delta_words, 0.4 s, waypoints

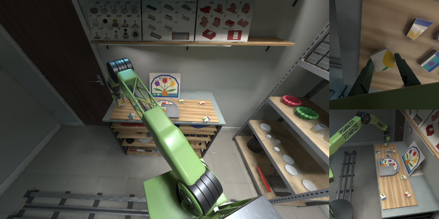R -479 800 905, 0 100 1, 90 -1 43, 53. Base. Camera 1740, 0 70 71, 100 0 0

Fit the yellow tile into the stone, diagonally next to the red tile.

R right 99 up 28 near 6 cw 5 close 11 B500500500
